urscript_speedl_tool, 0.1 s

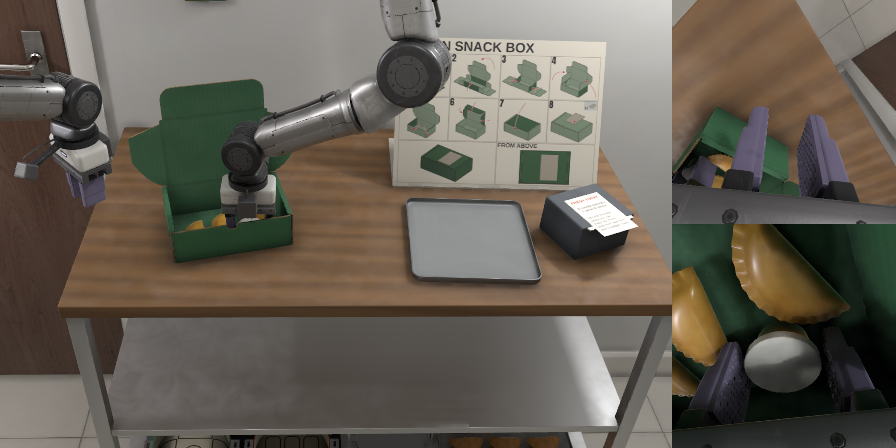R -139 876 1130, -1 100 0, 100 1 3, 56. L -398 749 1056, 0 100 0, -70 0 72, 26. Base. Camera 903, 1 61 79, 100 -2 0

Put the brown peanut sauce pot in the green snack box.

speedl(in_tool([0.000, 0.000, 0.000, 0.00, 0.00, 0.00]), a=5) # right
rq_move(84) # right
speedl(in_tool([0.000, 0.000, 0.000, 0.00, 0.00, 0.00]), a=5) # left
rq_move(185) # left
set_base([0.000, 0.000, 0.00])
